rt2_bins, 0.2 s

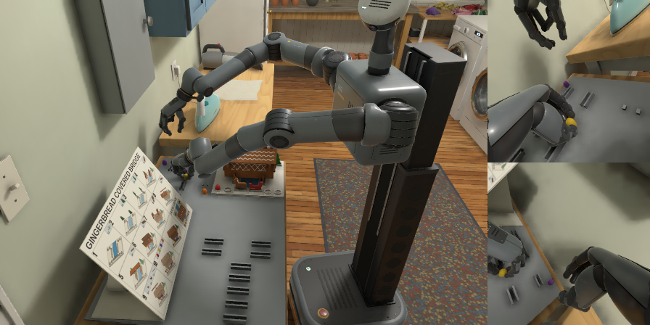R 712 -320 937, 0 0 -100, 97 26 0, 24, tips 17 27 124, 25 67 124, 6 67 125, -13 40 66. L 674 -189 808, 1 -14 -99, -75 66 -10, 11, tips 17 -33 123, 25 -61 125, 6 -61 124, -13 -41 60. Base. Camera 578 965 1638, -9 -82 -56, -99 12 -1

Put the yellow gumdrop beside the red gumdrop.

0 128 128 128 128 128 128 193 128 128 128 128 128 128 128 128 128 128 128 128 128 128 135 128 128 128 255 128 128 128 128 128 128 128 128 128 128 128 128 128 128 128
